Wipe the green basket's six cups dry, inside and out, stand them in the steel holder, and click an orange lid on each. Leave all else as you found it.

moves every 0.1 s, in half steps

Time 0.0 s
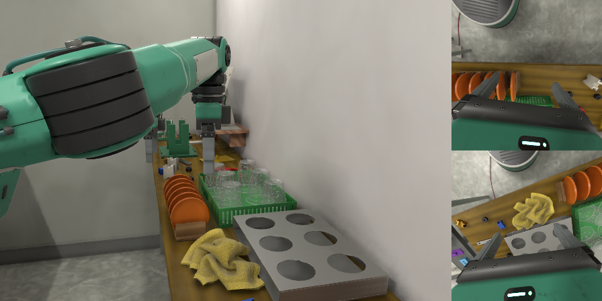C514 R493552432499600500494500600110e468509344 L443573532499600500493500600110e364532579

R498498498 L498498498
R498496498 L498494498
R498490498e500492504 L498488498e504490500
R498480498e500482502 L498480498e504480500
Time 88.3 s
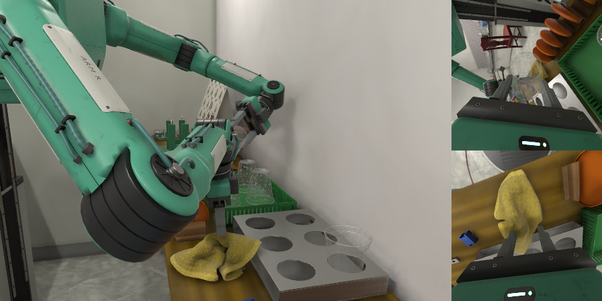C514 R498590442508599511492490599045e478537345 L508551505443548433545586523059e465493588

R492452529529514482500 L492490503485492519500
R492452531529514482500 L492492499485492519500e498516496
R492454529529514482500e477508486 L494494496485490519500
R492454529531514482505e475510484 L494494494485490519500e494528494
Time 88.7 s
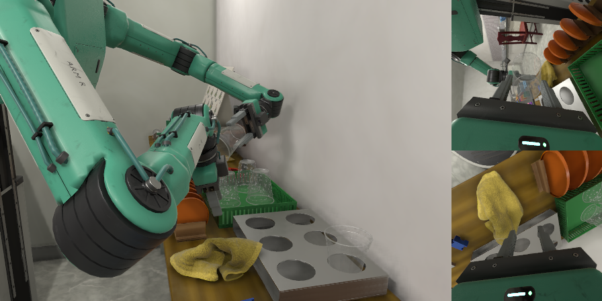C514 R497579448524592530500469595045e472539341 L507550505442531424530594515059e463496588

R492454529531514484500e471514486 L493494492485492519500e489542493
R492454529533512484505e467516488 L495494490485492519500e487548489
R490456529535510485500e465514486 L495496490485492519500e485548489
R490458527535508487509 L495496490485490519500e483546489
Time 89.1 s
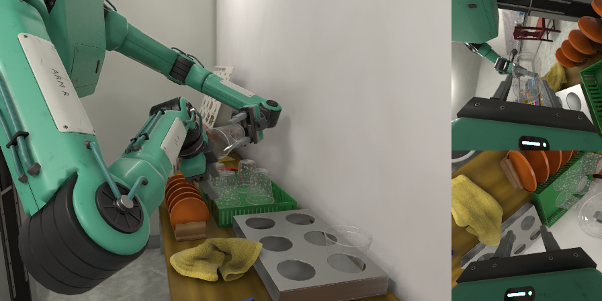C514 R495570455538579549503446584055e465542338 L506549504444513418515599506059e460506587

R490458525535506487500 L495494490485490519500e481546489
R490460525535504489510 L497494492485492519500e481548485
R490462525535502491500 L497496492487492517500e483544485
R490464525536500493510 L497496492487492515500e483538487
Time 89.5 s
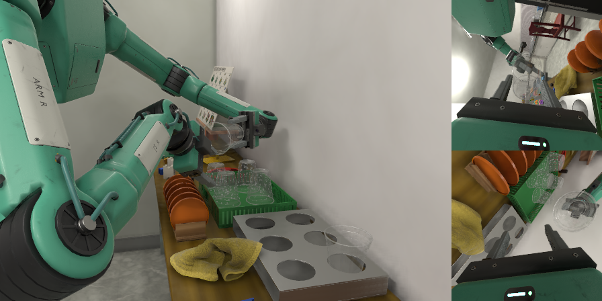C514 R493561461545560566501426567074e456545335 L506548502449497414501600496059e455515584

R490464525538500493500 L498496494491494511500e487530489
R490464523537500491511 L498498496494498506500
R489464521537500491500
R487464521536500493510 L498498498500500502500
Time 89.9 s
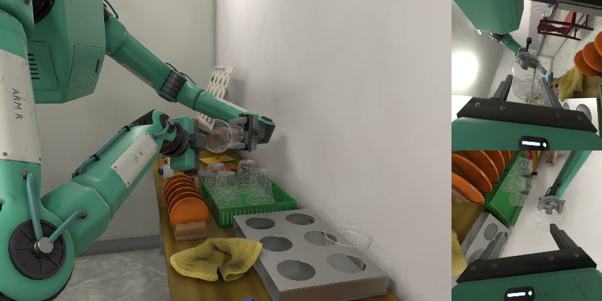C514 R492554466547540579497412546095e445549334 L506548502451490413495599491059e453520583

R487464521536500493500
R489466521536500493505
R491474515528500496500
R495482508518500497500
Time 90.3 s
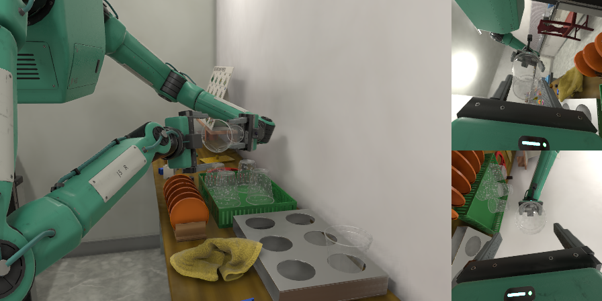C514 R490547471549516586493403522110e433554338 L506548502452489413494599491059e453519583

R496490502
hold
hold
R503500512
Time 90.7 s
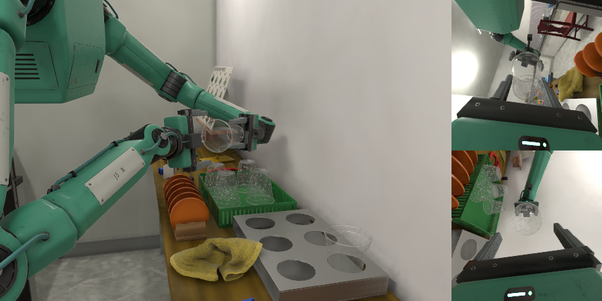C514 R489545472549511587492402516110e431555339 L506548502452489413494599491059e453519583

R510500527500502500500
R519502545498504500500
R524502554498504500497e532522560 L498498500
R524504548
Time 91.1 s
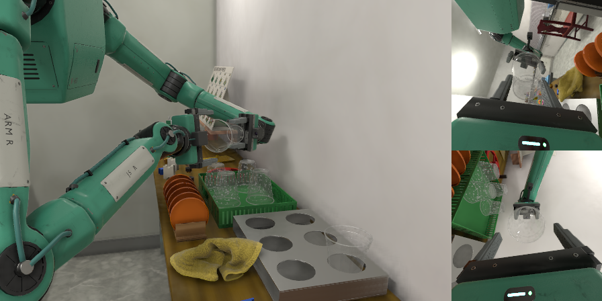C514 R494546481551511585492402517109e435559349 L506548502452489413494599491059e453519583

R519504535
R511500519500500500497
R505498510
R500500504
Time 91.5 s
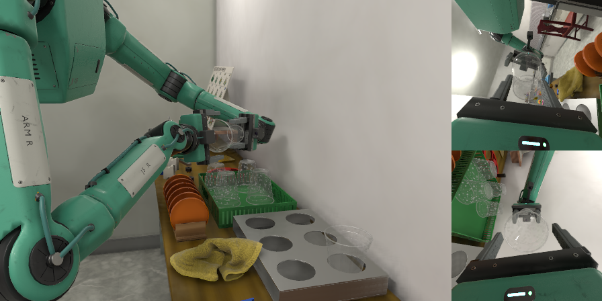C514 R497546487551511585493402518104e439561356 L506548502452489413494599491059e453519583

hold
hold
R498498498500500500497
hold
